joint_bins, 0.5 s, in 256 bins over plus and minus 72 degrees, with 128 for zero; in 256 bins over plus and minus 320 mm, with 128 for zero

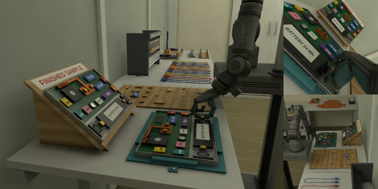R joints -86 42 -7 118 -68 35 144, 228 346 785, 0 0 -100, 100 0 0, 4, tips 13 27 91, 16 50 92, 6 38 58. Torso joints 558. Base. Camera 254 1166 1124, 22 -93 -30, -97 -23 -1

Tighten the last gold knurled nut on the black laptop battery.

128 128 128 128 128 128 128 33 127 123 129 128 134 130 128 128 128 128 128 128 128
